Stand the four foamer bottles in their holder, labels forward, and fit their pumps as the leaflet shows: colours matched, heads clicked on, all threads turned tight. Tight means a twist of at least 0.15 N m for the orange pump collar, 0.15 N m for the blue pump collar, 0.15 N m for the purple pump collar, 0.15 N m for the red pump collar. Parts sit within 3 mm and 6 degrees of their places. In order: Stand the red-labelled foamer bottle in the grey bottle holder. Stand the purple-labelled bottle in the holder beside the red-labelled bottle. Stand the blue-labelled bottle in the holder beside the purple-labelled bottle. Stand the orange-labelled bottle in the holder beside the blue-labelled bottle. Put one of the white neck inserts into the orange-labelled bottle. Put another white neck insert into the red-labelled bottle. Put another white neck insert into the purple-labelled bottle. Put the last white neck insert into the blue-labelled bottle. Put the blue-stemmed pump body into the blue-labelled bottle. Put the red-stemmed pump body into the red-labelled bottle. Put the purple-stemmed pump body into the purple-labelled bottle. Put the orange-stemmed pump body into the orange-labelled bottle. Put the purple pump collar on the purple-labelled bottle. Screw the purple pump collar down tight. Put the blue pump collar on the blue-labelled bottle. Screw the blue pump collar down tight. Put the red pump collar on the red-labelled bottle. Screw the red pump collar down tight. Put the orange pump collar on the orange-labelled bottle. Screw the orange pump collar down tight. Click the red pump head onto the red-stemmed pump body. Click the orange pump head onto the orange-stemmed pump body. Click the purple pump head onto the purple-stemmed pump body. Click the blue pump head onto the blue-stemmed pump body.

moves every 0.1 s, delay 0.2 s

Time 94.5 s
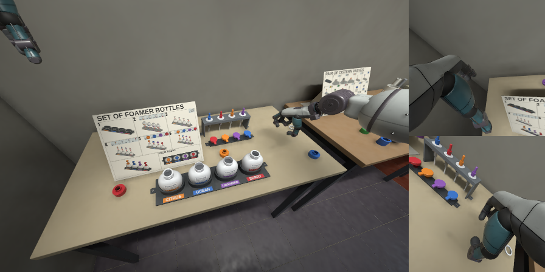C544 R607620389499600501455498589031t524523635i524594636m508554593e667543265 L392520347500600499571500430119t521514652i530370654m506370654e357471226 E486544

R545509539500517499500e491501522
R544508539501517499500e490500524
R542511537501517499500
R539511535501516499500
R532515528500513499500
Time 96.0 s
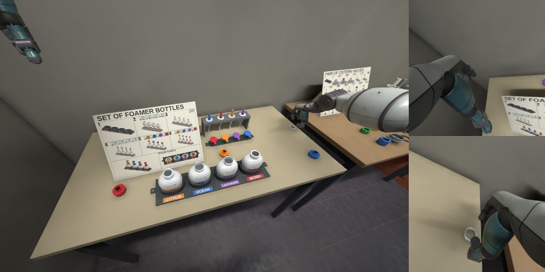C544 R644633421500600501505499600031t524523635i524594636m508554593e658546286 L392520347500600499571500430119t521514652i530370654m506370654e357472226 E486544

R500505500t500504499i500496499m500500497
R500511500t500501500i500499500m500500501
R500518500t500502499i500498499m500500499
R500522500t500502499i500498499m500500496
R500521500m500499496e496502506
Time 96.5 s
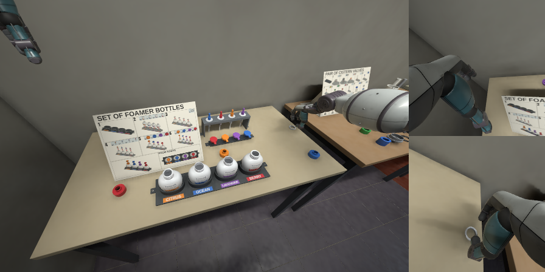C544 R645636421500600501505499600028t524525635i524591636m508554591e657547286 L392520347500600499571500430119t521514652i530370654m506370654e357472226 E486544

R500515501t501499499i500501500m500500502
R500509500
R500506499
Rt500499500i500501500
hold
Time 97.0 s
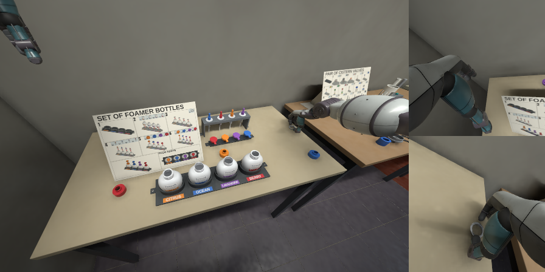C544 R645645421500600501505499600027t524526633i525591635m508554592e656549289 L392520347500600499571500430119t521514652i530370654m506370654e357472226 E486544

Rt500502500i500498500
Rt500505500i501495500
hold
Rt500504500i501495500
Ri500495500
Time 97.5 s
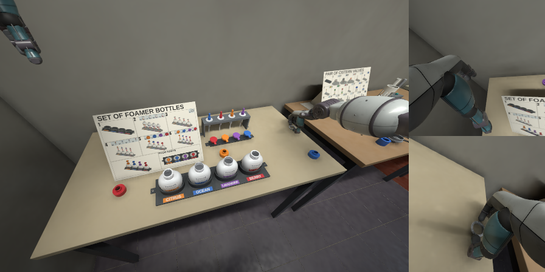C544 R645645421500600501505499600024t524528633i525588635m508554593e656549289 L392520347500600499571500430119t521514652i530370654m506370654e357472226 E486544

Rt500498500i499500500
Rt500500499i500499499m500500498
Rt500502499i500499499m500499496
Rt500504499i500497499
Rm500500496
Ri500496500m500500496
